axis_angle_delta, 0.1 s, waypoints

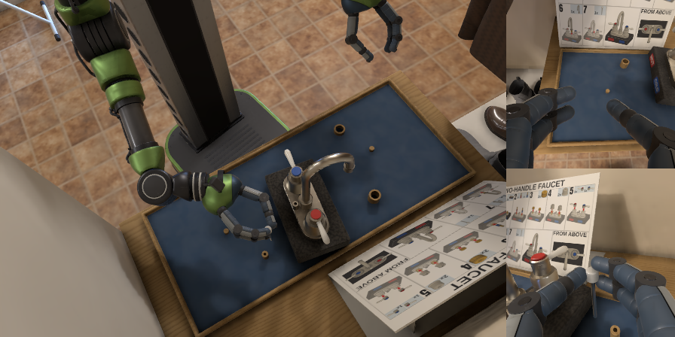R 608 -221 137, 97 20 -12, 21 -98 2, 5, tips 0 -12 145, 12 9 146, -12 12 146. L 491 203 209, 74 -21 -64, -28 -96 0, 33, tips 0 26 146, 12 -24 147, -12 -24 146. Base. Camera 833 -324 914, -40 19 -90, 63 76 -12

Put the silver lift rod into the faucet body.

right position: -1.1 5.6 4.3; rotation: -0.10 -0.14 0.98 20.3; gripper: 0.0; thumb: 0.0 0.5 -0.2; index: 0.0 -0.4 -0.2; middle: 0.0 -0.4 -0.1
left position: 0.0 0.0 0.0; rotation: -0.22 -0.08 -0.97 0.2; gripper: 3.3; thumb: 0.0 0.0 0.0; index: 0.0 0.1 -0.1; middle: 0.0 0.0 0.0
base: 0.0 0.0 0.1
